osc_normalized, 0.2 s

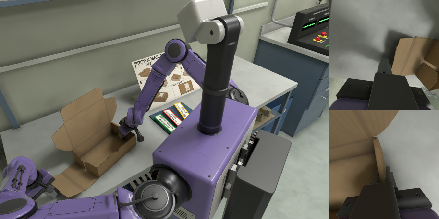R 548 -124 25, 53 -2 -85, -4 -100 0, 13. L 551 283 24, -1 -27 -96, -5 -96 27, 0. Base. Camera -123 469 856, 45 -65 -61, -83 -56 -1

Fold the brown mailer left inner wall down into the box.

[0.000, 0.000, 0.000, 0.000, 0.000, 0.000, 0.99, -0.006, -0.117, 0.100, -0.150, 0.011, -0.002, 1.00, 0.000, 0.000, 0.000]
